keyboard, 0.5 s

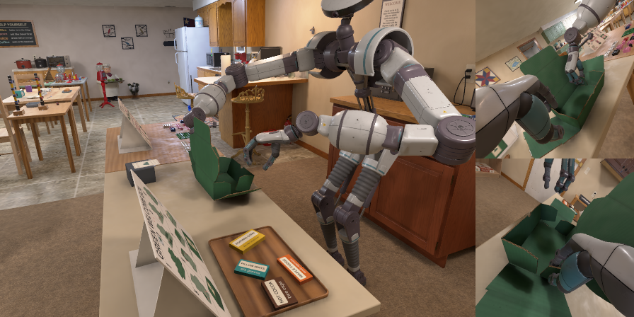R -164 546 1337, -4 100 -2, 31 -1 -95, 0, tips 23 48 152, 35 64 153, 6 67 154. L 71 442 1143, -34 94 5, 92 35 -19, 44, tips 21 -26 153, 30 -90 154, 6 -90 154. Base. Camera 586, -1 35 94, 100 2 0

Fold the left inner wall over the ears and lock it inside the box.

R> index 0 1 1 L> d4 r1 s48 i2 e14 j2 x1
